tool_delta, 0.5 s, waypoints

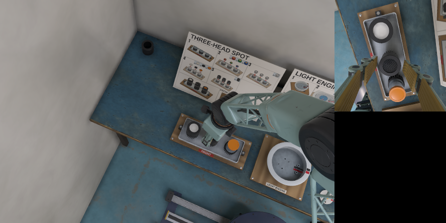R 204 1306 343, 0 100 0, 71 0 70, 72. Base. Camera 1412, 1 95 32, 100 -1 0

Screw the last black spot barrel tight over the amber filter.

R587493464499495438508 B499500500
